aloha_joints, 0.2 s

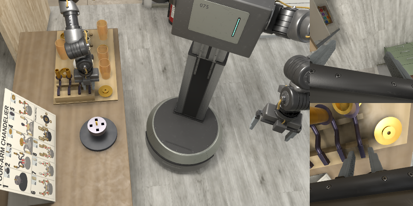R joints 86 71 -124 108 -54 -12 97, 364 -491 87, 0 0 -100, -45 89 0, 30. L joints 134 34 -124 105 -75 32 155, 506 291 444, 0 0 -100, 0 100 0, 110. Torso joints 894. Base. Camera 1109 33 1369, -52 -13 -85, -34 94 6
[2.334, 0.593, -2.157, 1.831, -1.304, 0.563, 2.699, 1.00, 1.495, 1.237, -2.159, 1.890, -0.941, -0.217, 1.695, 0.27, 0.894, 0.000, 0.000, 0.000]

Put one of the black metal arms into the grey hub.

[2.334, 0.593, -2.157, 1.832, -1.304, 0.563, 2.699, 1.00, 1.454, 1.214, -2.160, 1.859, -0.900, -0.222, 1.684, 0.27, 0.894, 0.000, 0.000, 0.000]
